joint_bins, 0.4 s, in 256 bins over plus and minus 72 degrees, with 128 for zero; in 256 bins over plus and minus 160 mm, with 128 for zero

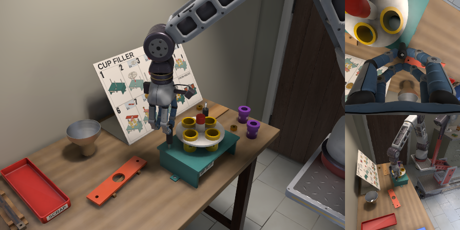R joints -37 28 100 -1 53 -77, 737 333 158, 0 -1 -100, -41 91 -1, 13, tips 18 -14 146, 18 15 146, -18 5 143, -18 -5 143. Torso joints 374. Base. Camera 236 836 657, 57 -61 -55, -74 -68 -1

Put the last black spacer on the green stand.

128 131 130 128 124 128 1 128 128 128 128 128 128 128 128 128 128 128 128 128 128 128 128
